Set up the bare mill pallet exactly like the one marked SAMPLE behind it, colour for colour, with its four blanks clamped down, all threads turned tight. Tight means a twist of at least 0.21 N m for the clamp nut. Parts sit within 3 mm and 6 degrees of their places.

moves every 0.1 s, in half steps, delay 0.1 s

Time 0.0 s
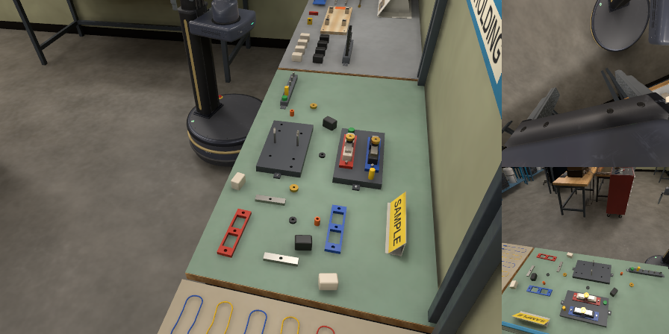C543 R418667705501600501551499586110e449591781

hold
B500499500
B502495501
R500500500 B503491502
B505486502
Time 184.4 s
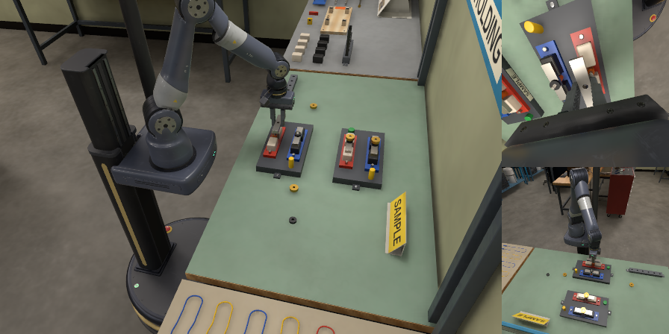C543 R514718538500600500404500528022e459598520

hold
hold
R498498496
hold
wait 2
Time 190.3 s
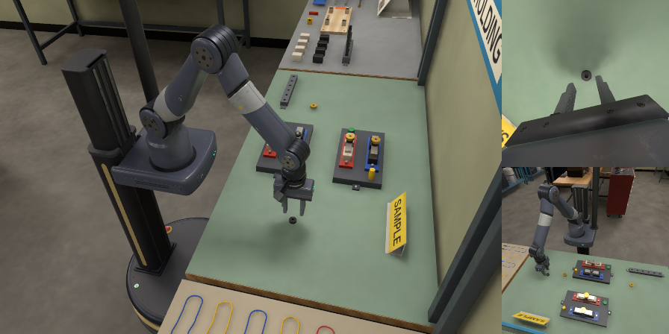C543 R521736449500600500404500528040e474612477

hold
R498498502
hold
R498498502
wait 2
R496516502
R496532502
R498540500
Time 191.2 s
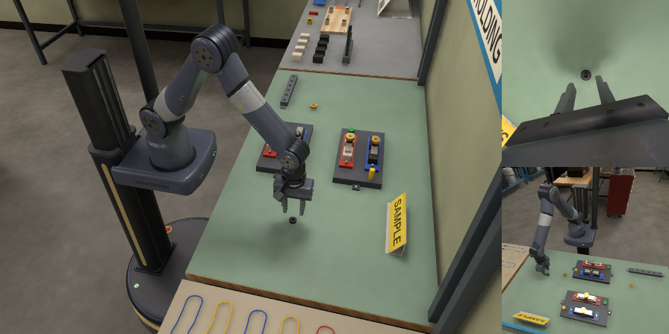C543 R521737450500600500404500528040e474612477

R498536500
R498528500
R498518500
hold
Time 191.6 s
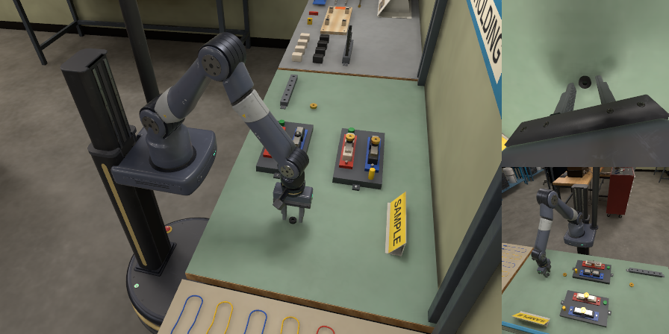C543 R520745450500600500404500528040e478617475

hold
R498498500500500500474
hold
hold
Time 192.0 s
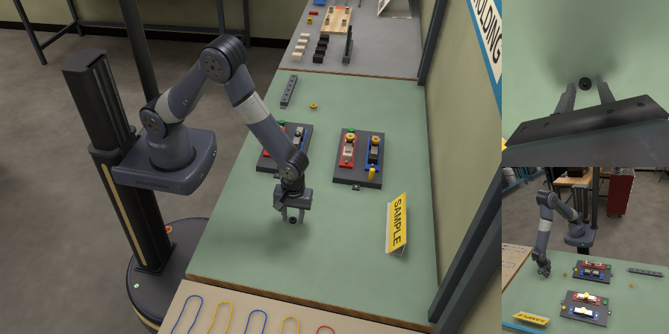C543 R520746450500600500404500528037e478617474

hold
hold
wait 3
R498482510
R497462522
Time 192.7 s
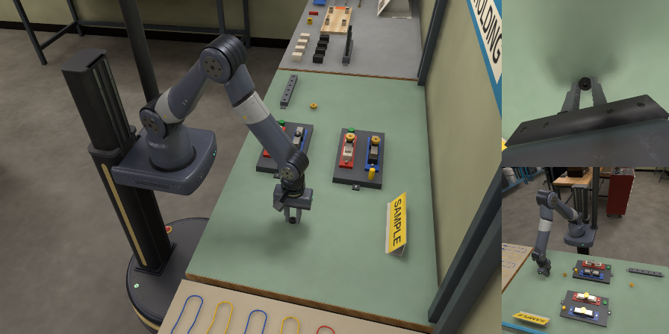C543 R520746450500600500404500528023e478617474

R494444546
R491436570
R490438586
R490444594
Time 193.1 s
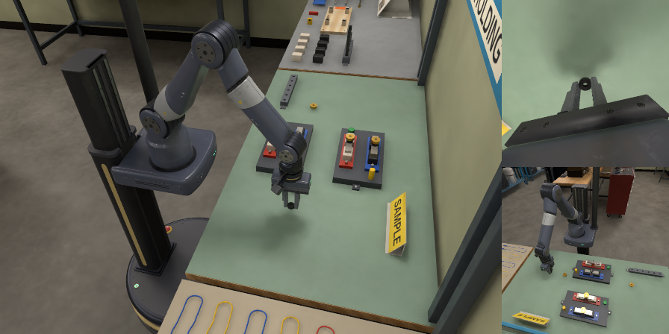C543 R519735459500600500404500528023e473609483

R488450596
R488454596
R490456598
R490460600
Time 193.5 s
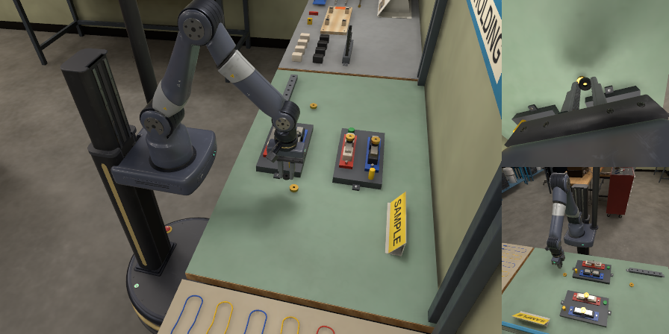C543 R517724480500600499404500528023e464600496

R488462602
R488464602
R490468602
R490472604
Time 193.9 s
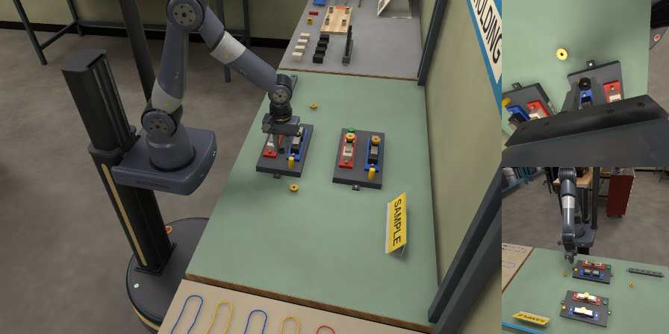C543 R515715502500600499404500528023e456596506

R489478606
R490484604
R490494600
R492504590
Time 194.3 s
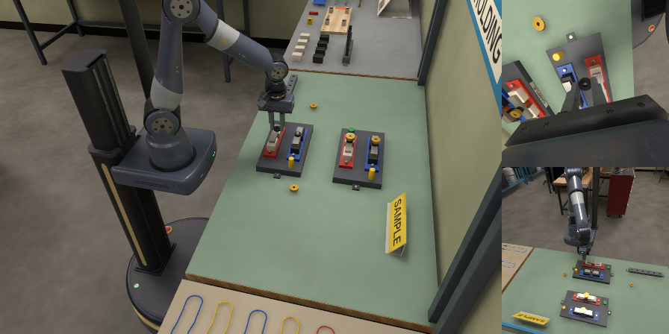C543 R512711525500600499404500528023e451594514

R495518562
R497526532
R500518510
R500504502
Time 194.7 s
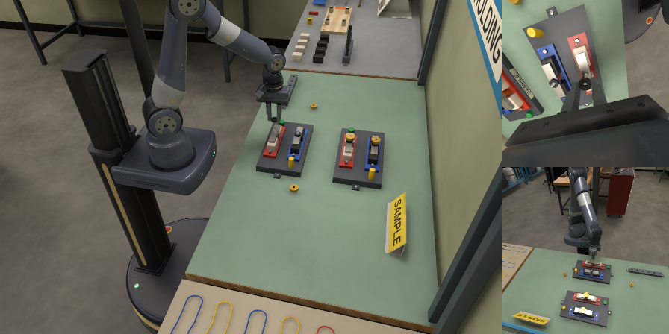C543 R511714539500600499404500528023e454596519

hold
hold
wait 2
R498500496
hold
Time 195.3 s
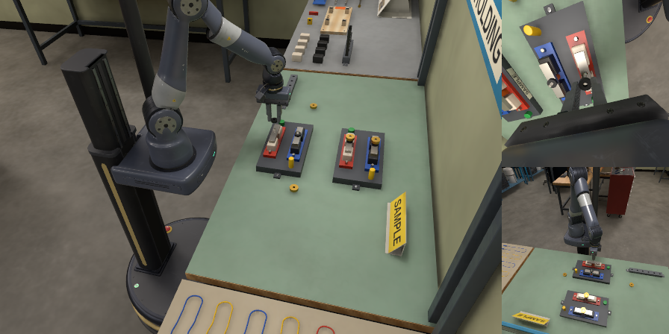C543 R511714540500600500404500528023e454596520

hold
R500498498
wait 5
R498510500502500500500
R498522500
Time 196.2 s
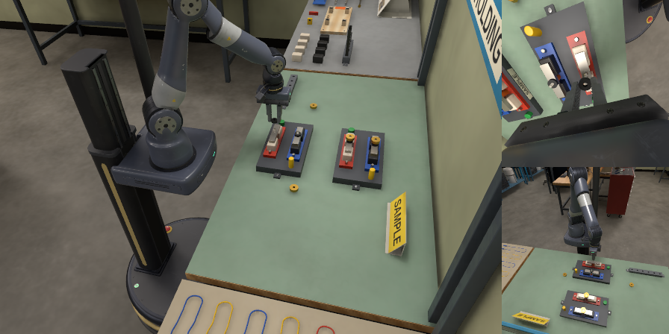C543 R511715539500600500404500528023e454596519

R498526500502500500500
R498524498
R500518498
R500512498
